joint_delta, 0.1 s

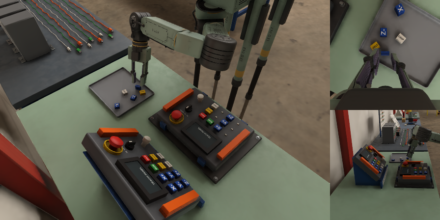R joints -48 108 79 140 89 94 59, 578 -87 48, 33 18 -93, 47 -89 0, 32. Torso joints 572. Base. Camera 962 545 716, -41 -49 -77, -74 67 -3

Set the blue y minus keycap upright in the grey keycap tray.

R499495515501515493501500 B500500500
